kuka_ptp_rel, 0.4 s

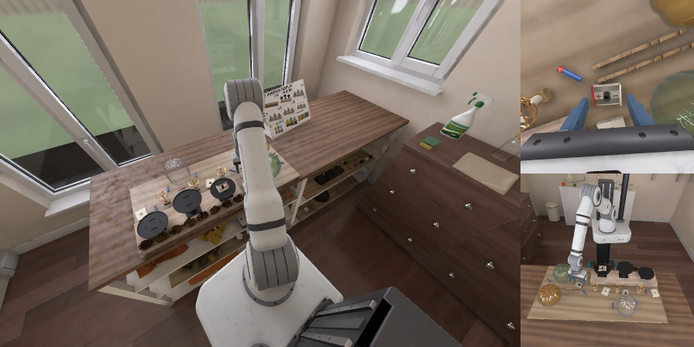R joints 28 48 100 0 32 -3, 551 -259 57, 1 -1 -100, -42 -91 0, 62. Torso joints 543. Base. Head -40 49. Camera -17 100 791, 50 -42 -76, -64 -77 0

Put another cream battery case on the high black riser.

PTP_REL {A1 -0.07, A2 2.34, A3 -0.26, A4 -0.04, A5 -2.01, A6 0.62}
